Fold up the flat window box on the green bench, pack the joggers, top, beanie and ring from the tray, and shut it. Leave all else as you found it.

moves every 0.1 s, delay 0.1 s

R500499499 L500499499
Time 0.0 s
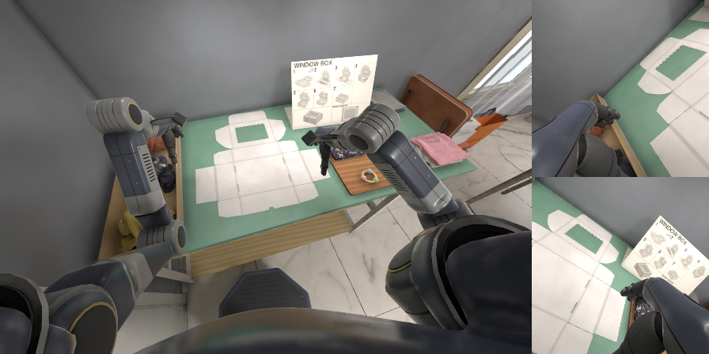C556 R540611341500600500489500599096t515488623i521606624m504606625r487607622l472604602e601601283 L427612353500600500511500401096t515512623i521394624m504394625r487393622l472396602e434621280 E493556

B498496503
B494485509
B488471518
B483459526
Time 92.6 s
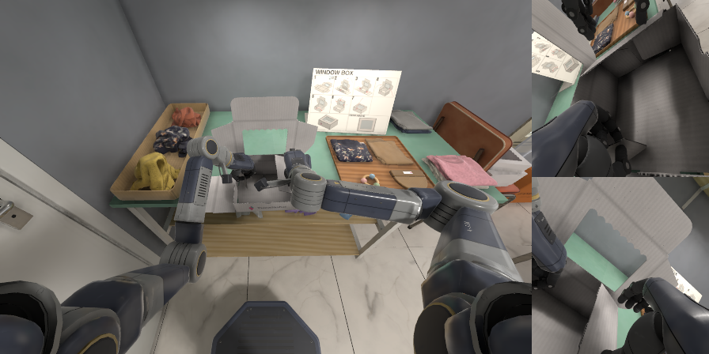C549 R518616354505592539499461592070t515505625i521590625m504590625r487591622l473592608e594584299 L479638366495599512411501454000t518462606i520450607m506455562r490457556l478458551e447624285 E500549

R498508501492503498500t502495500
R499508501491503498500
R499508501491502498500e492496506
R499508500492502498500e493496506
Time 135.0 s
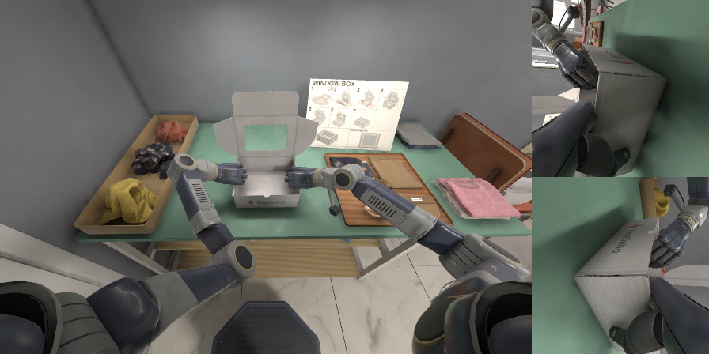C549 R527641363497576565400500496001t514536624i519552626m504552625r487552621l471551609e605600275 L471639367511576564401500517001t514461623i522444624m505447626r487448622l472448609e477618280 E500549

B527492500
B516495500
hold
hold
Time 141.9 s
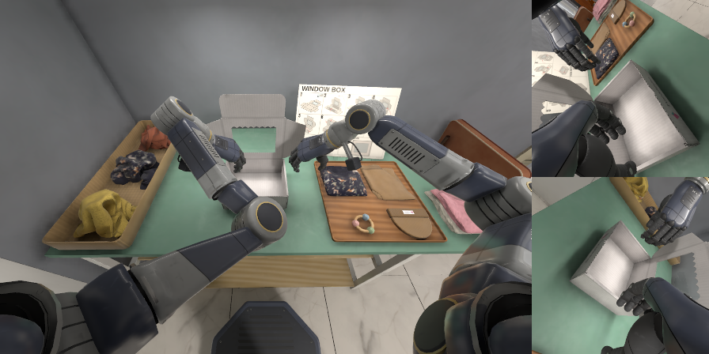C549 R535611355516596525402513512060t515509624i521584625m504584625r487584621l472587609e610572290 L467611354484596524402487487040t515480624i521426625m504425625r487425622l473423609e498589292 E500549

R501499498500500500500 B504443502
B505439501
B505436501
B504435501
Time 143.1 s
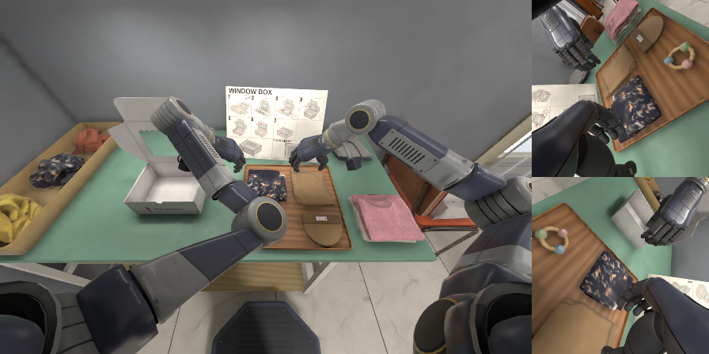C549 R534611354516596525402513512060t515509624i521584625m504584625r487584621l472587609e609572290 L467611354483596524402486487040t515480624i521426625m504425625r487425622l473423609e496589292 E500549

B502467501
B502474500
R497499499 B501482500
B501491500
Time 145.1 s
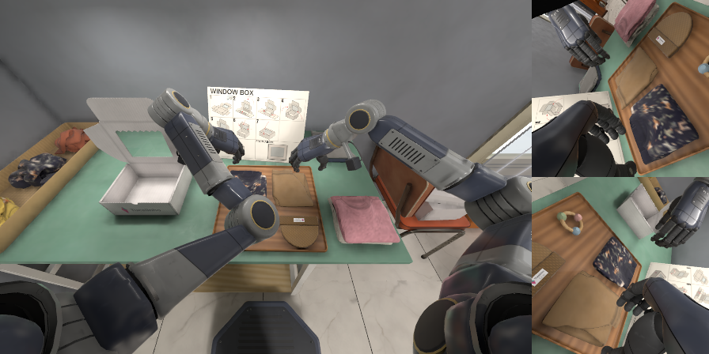C549 R535611354516596525402513512060t515509624i521584625m504584625r487584621l472587609e607572290 L466605362483593534402487486040t515480624i521426625m504425625r487425622l473423609e487592297 E500549

L500483520508503501500e473512512
L501486519507504500500e469513512
L503491517505504499500e466513511
L505497513502505499500e465513508
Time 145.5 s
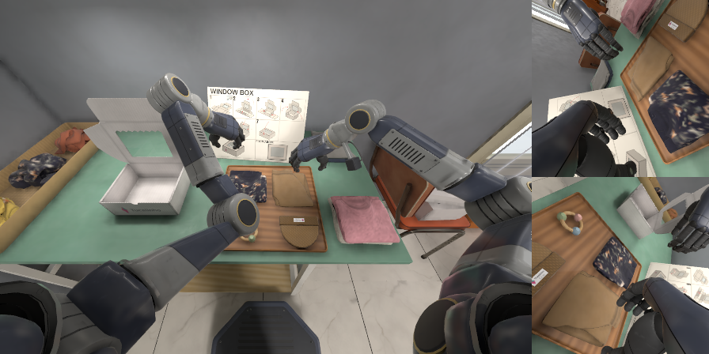C549 R535611354516596525402513512060t515509624i521584625m504584625r487584621l472587609e607572290 L467598372484589544401487489040t515480624i521426625m504425625r487425622l473423609e474597302 E500549

L507504508499506499500e463513506
L507512504496506499500e462513504
L506519500494505498500e462513502
L504525496491504497500e463512500
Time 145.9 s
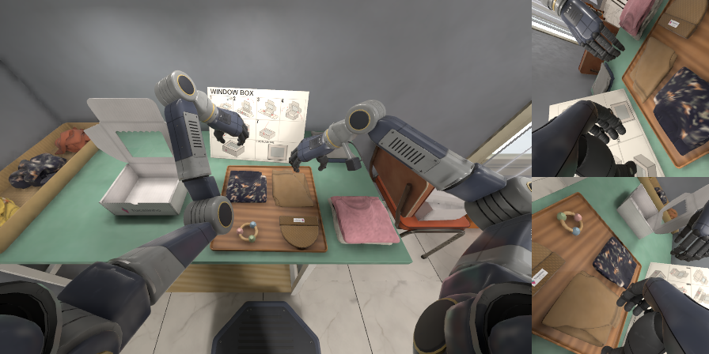C549 R535611354516596525402513512060t515509624i521584625m504584625r487584621l472587609e607572289 L470601375488590542401488498040t515480624i521426625m504425625r487425622l473423609e459603304 E500549

L502529491488503496500e465511497
L501531488487502496500e467509496
L500532486486501496500e470508495
L498530485486500496500e474507494
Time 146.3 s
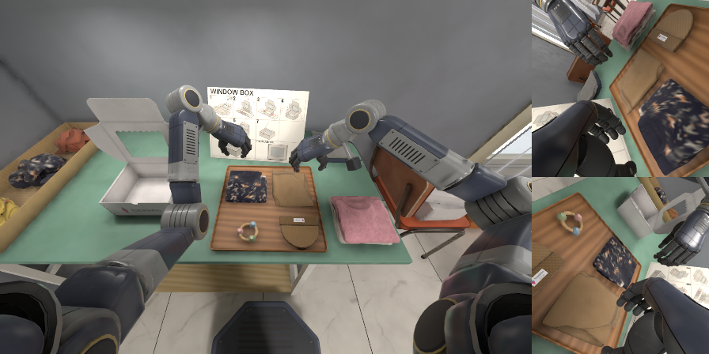C549 R535611354516596525402513512060t515509624i521584625m504584625r487584621l472587609e607572289 L472615371493597525400492503040t515480624i521426625m504425625r487425622l473423609e444608302 E500549

L497527484487500496500e478506494
L497523485489499496500e481505494
L497519488490499497500e485503495
L497513490492499498500e489501497
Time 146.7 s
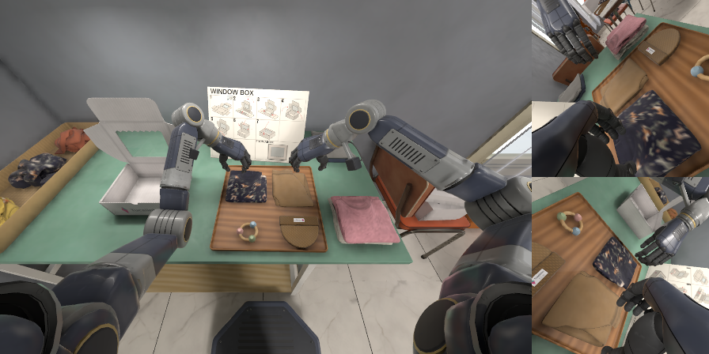C549 R535611354516596525402513512060t515509624i521584625m504584625r487584621l472587609e607572289 L471626364499600506400498503040t515480624i521426625m504425625r487425622l473423609e436610299 E500549

L498508493495499499500e494501498
Le498500499
hold
L499499499
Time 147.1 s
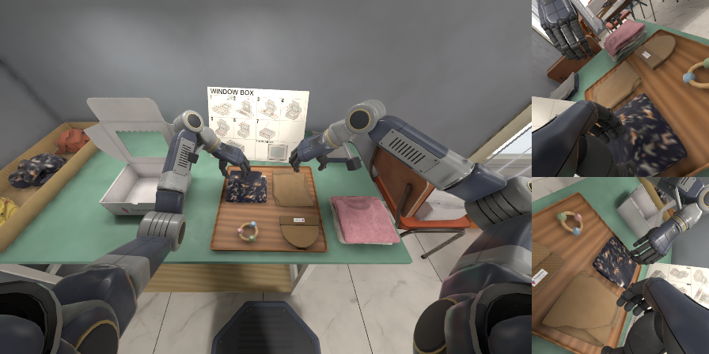C549 R535611354516596525402513512060t515509624i521584625m504584625r487584621l472587609e607572289 L471629362500600500400500503040t515480624i521426625m504425625r487425622l473423609e434610299 E500549

hold
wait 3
L500499498
hold
L500499498
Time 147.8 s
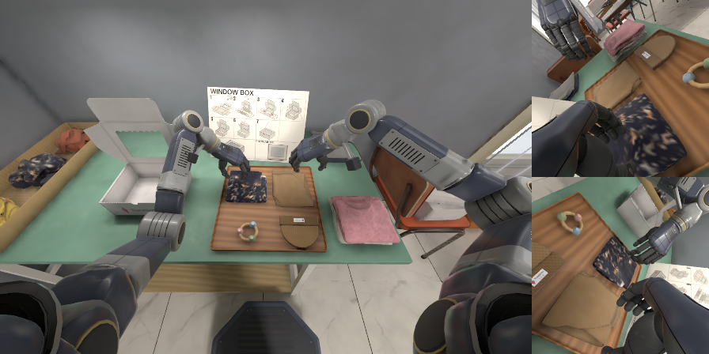C549 R535611354516596525402513512060t515509624i521584625m504584625r487584621l472587609e607572290 L471629362500600500400500503040t515480624i521426625m504425625r487425622l473423609e434611299 E500549

hold
hold
R491505501497500499500t500497500i500503500m500503500r500504500l500502500
R481511503494499497500
R472517506491498496500l500502500
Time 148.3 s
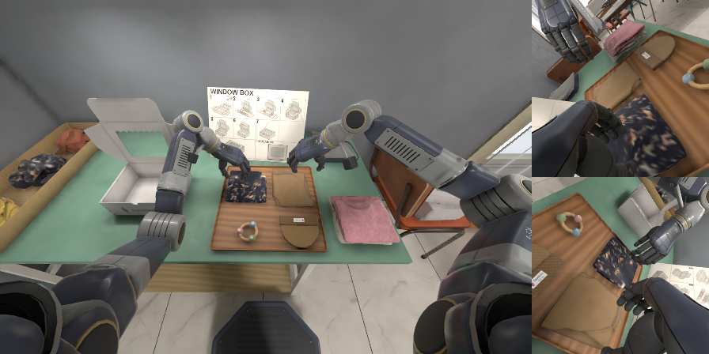C549 R531614355517596520402516510064t515507624i521586626m504586625r487587621l472589609e603572294 L470629362500600500400500503040t515480624i521426625m504425625r487425622l473423609e434611299 E500549

R466521507489499495500i500501500
R464522507489499495500e458500531 L499499499500500499500
R466520506490498496500e458498527 L500499499
R473516505492499497500e464500520
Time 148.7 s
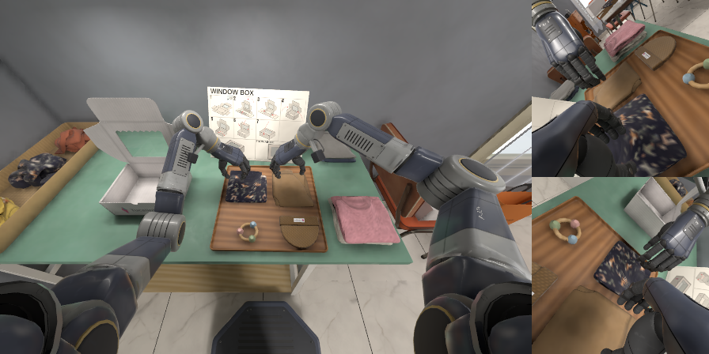C549 R517623358524597505403524505066t515507624i521587626m504587625r487588621l472590609e587571306 L471629362500600500400500503040t515480624i521426625m504425625r487425622l473423609e434611298 E500549

R481511503494499498500
R490505501497499499500
hold
hold
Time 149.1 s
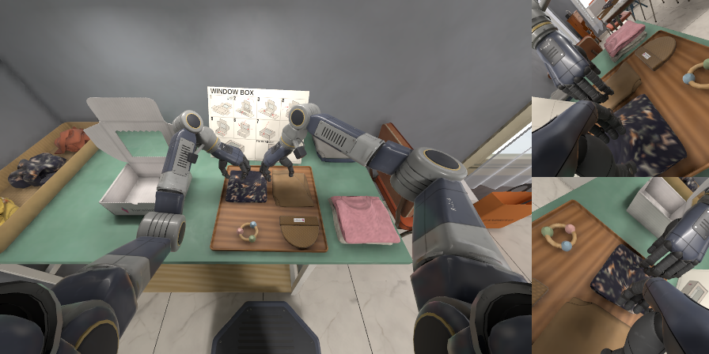C549 R511626359526597499403526502066t515507624i521587626m504587625r487588621l472590609e580572310 L471629362501600500400501503040t515480624i521426625m504425625r487425622l473423609e435611298 E500549

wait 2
R501500499
hold
R501500499
hold
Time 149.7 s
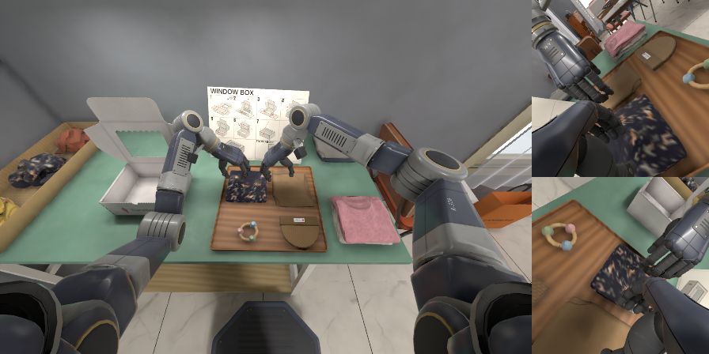C549 R512626359526597499403526502066t515507624i521587626m504587625r487588621l472590609e580572310 L471629362500600500400500503040t515480624i521426625m504425625r487425622l473423609e434611298 E500549

hold
R501510499 L500508499
R502520500 L499516498
R503524500 L499520498
R502523499 L500519499
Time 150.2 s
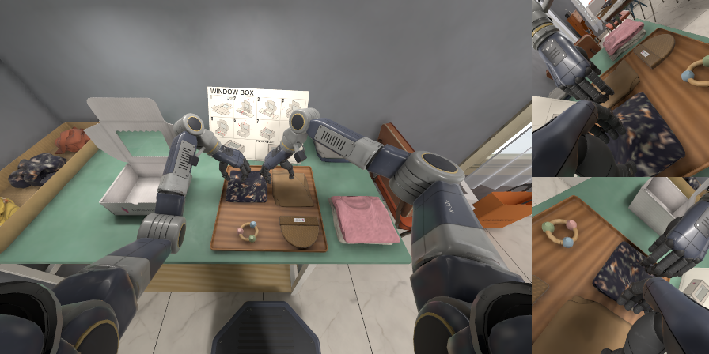C549 R512632359526597499403526502066t515507624i521587626m504587625r487588621l472590609e580576309 L470634361500600500400500503040t515480624i521426625m504425625r487425622l473423609e435613297 E500549

R503518499 L500515499
R503513499 L500510499
R504509499 L500505498
R505508499
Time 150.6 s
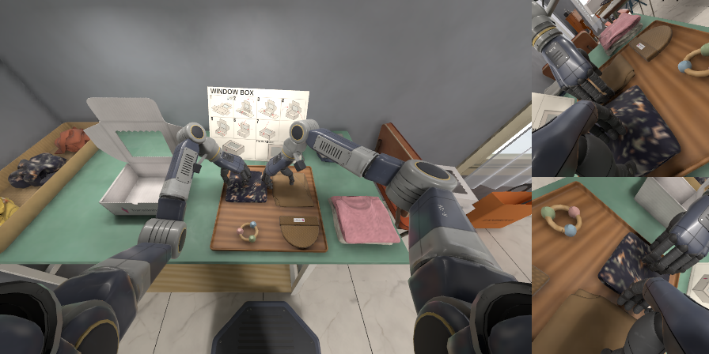C549 R513639360526597499403526502065t515507624i521587626m504586625r487588621l472590609e580580308 L471639362500600500400500503040t515480624i521426625m504425625r487425622l473423609e435614296 E500549

R506508499m500502501e502501499 Li500499500
R507507499 Lt501500500
R508502500
R511500499 Lm499500500
